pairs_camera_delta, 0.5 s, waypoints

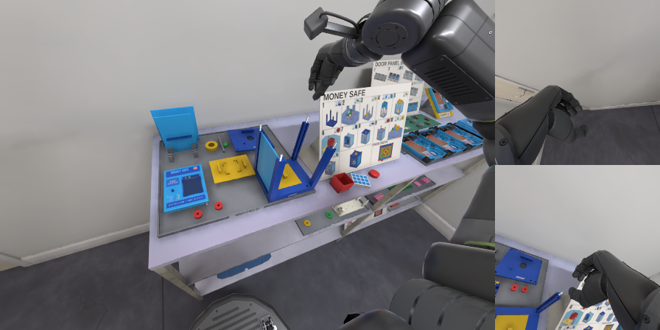R 175 -193 429, -5 47 88, 2 -88 48, 20, tips 15 29 124, 21 64 125, 4 64 125, -13 65 121, -28 67 109. L -570 -55 309, -18 75 64, 75 53 -41, 28, tips 15 -24 125, 21 -67 126, 4 -67 125, -13 -67 122, -28 -72 110. Base. Head -20 38. Camera 472, 5 -69 -72

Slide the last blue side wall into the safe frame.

R: position x=+0 y=+0 z=+0 grip=-1 thumb thumb_x=+0 thumb_y=+0 thumb_z=+0 index index_x=+0 index_y=-1 index_z=+0 middle middle_x=+0 middle_y=+0 middle_z=+0 ring ring_x=+0 ring_y=+0 ring_z=+0 little little_x=+0 little_y=+0 little_z=+0 | L: position x=-3 y=-1 z=+1 rotation rx=-0.2 ry=-0.3 rz=+0.0 grip=-7 thumb thumb_x=+0 thumb_y=-5 thumb_z=+0 index index_x=+0 index_y=+0 index_z=+0 middle middle_x=+0 middle_y=+2 middle_z=+0 ring ring_x=+0 ring_y=+1 ring_z=+0 little little_x=+0 little_y=+4 little_z=+0 | base forward=+0 left=-1 turn_left=+0.0
